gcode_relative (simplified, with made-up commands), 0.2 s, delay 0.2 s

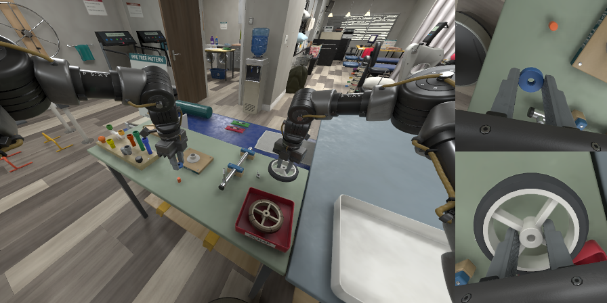R 578 -266 89, 0 0 -100, -72 -69 0, 29. L 558 157 157, -1 0 -100, 94 -35 0, 28. Base. Head -3 39. Camera 136 -5 551, 78 -4 -63, -5 -100 0

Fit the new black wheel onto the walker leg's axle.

T1 G91 G1 X-3.3 Y41.1 Z13.6 A0.0 B-0.1 C-3.9 S0.2
T2 G91 G1 X0.0 Y0.0 Z0.0 A0.0 B0.0 C0.0 S0.0
